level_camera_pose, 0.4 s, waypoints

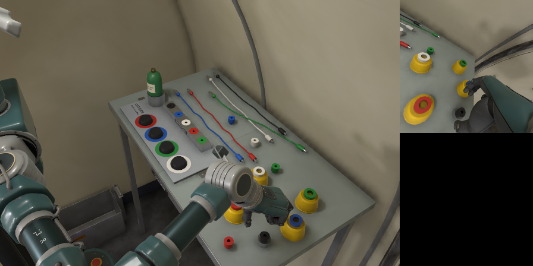R 152 715 485, 0 100 1, 95 0 30, 62, tips 15 8 125, 24 85 125, 7 86 126, -10 40 66, -22 39 60. Base. Camera 794, 0 67 74, 100 0 0
R538679371500600501595500530062t500500500i500500500m500500500r500500500l500500500 B500500500

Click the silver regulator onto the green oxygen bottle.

R541682368501600501596499529062i500499500r500500499
